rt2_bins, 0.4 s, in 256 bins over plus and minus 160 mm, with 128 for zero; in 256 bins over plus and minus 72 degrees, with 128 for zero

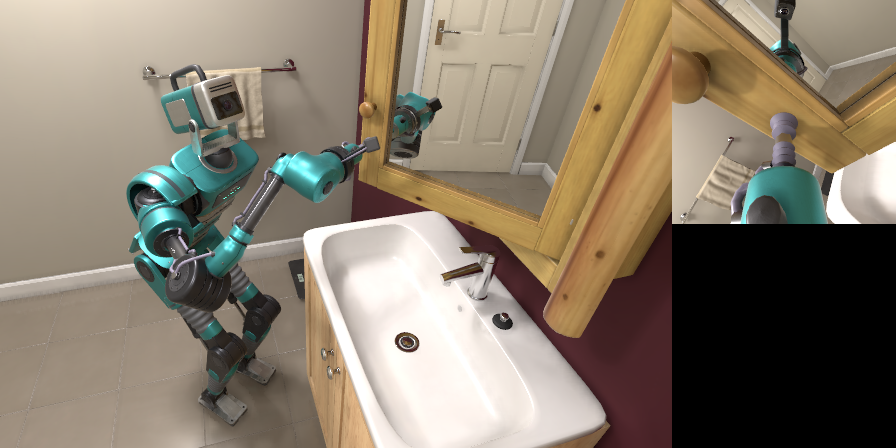R 502 15 1252, 14 99 0, 81 -11 -58, 0. Camera 818 -727 1645, -37 71 -60, 88 48 3

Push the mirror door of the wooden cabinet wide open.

0 127 124 128 128 128 129 0
